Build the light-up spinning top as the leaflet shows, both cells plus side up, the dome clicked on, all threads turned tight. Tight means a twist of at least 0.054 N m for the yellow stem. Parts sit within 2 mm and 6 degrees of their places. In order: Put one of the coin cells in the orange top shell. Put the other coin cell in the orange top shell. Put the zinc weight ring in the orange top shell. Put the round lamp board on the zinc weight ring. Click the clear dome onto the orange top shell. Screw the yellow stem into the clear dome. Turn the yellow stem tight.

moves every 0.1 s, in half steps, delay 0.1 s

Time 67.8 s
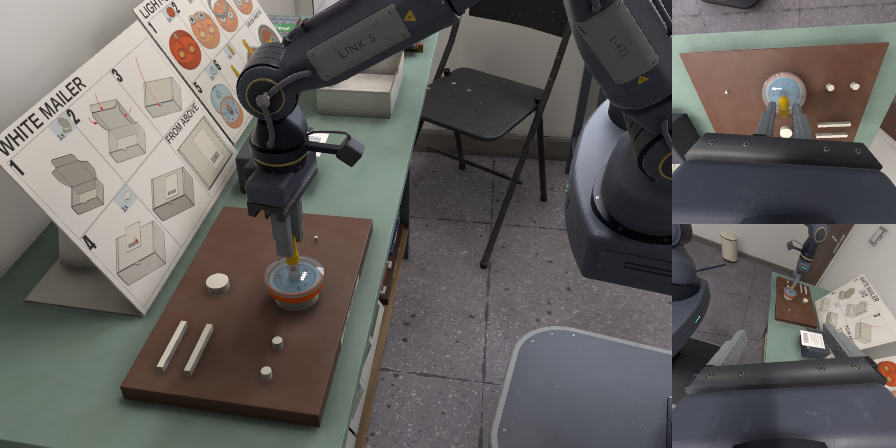C537 R534588534466543417410460516110e623530564 L476639423499600500477500403023e544541414

L502498501500388500500
L502498499500386500500
L502500501500388500500
L502500501499388502500
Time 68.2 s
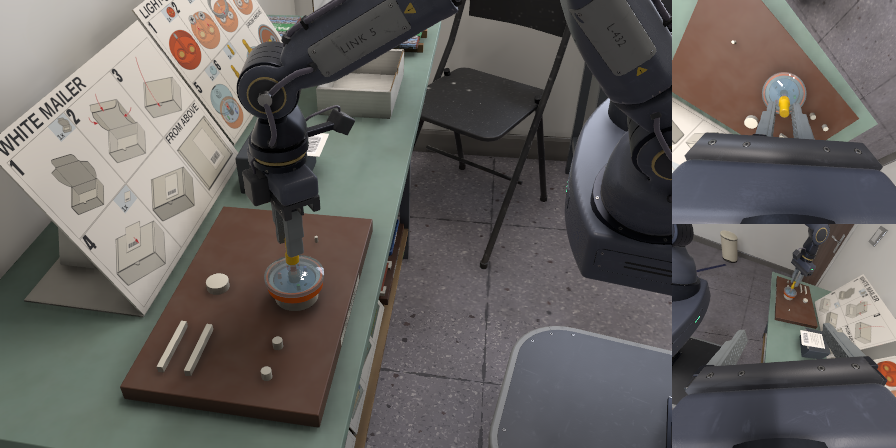C537 R534588534466543417410460516110e623530564 L476639424500600499562500421023e544540420

L502498501499386502500
L502498499502388501500e499498518
L502498499502386501500
L502498499500386500500
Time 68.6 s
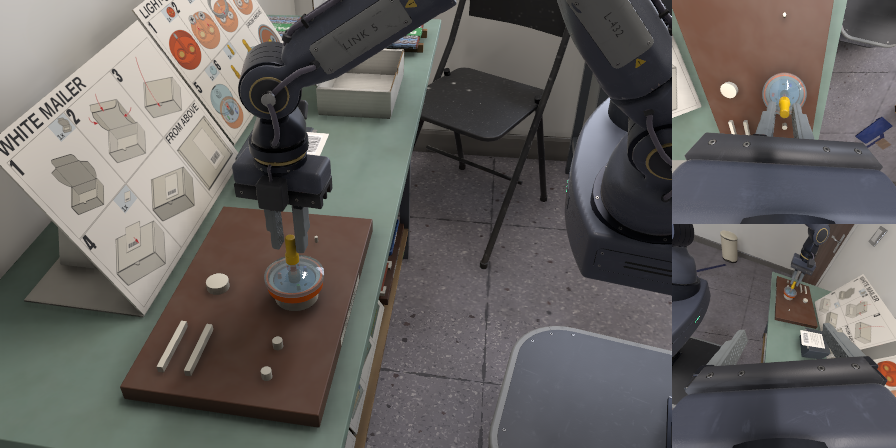C537 R534588534466543417410460516110e623530564 L476639424500600500598500481023e544539424

L502498501500388500500
L502500501499388502500
L502498501499388502500
L502498501502388501500
